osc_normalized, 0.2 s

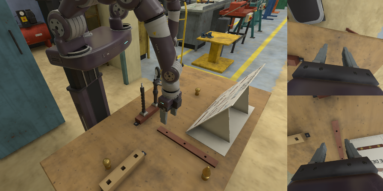R 467 -166 136, -1 1 -100, 36 93 1, 60. L 330 342 67, 0 -1 -100, 33 94 -1, 48. Base. Camera 588 -657 629, -35 72 -60, 92 40 -5

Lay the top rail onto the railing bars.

[0.209, -0.071, -0.192, -0.001, -0.005, 0.007, -0.27, 0.000, 0.000, 0.000, 0.000, 0.000, 0.000, -0.03, 0.000, 0.000, 0.000]
